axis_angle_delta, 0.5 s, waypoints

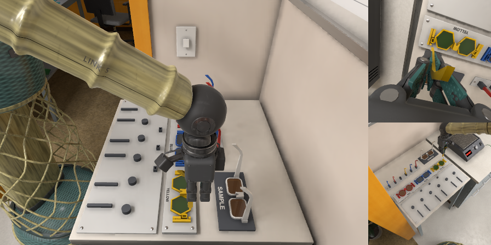R 907 -233 114, 2 0 -100, -32 95 0, 4. Base. Camera 990 -554 592, -26 72 -64, 94 34 0

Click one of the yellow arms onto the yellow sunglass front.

position: -1.5 -0.5 -3.6; rotation: 0.05 -0.90 0.43 1.1; gripper: 0.0
base: 0.0 0.0 0.0
